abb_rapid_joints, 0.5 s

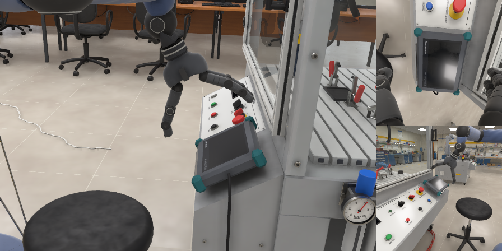R joints 96 27 -95 112 -83 -25 173, 803 -41 826, 48 0 -88, 88 2 48, 152, tips 0 -114 161, 15 114 163, -15 113 163. Torso joints 525. Camera 790 -1013 1196, -4 93 -38, 100 5 4
MoveAbsJ [96.3,27.5,-95.3,111.9,-82.8,-24.6,172.6], vmax, fine, tool0;
g_MoveTo 152.3;
Set_thumb [0.0,-113.7,161.2];
Set_index [15.2,113.6,162.9];
Set_middle [-15.2,113.3,163.5];
Set_torso [525.4];

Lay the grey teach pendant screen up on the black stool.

MoveAbsJ [100.2,27.5,-106.6,107.2,-71.1,-20.9,167.9], vmax, fine, tool0;
Set_thumb [0.0,-101.5,170.9];
Set_index [15.2,101.1,171.5];
Set_middle [-15.2,99.7,172.2];
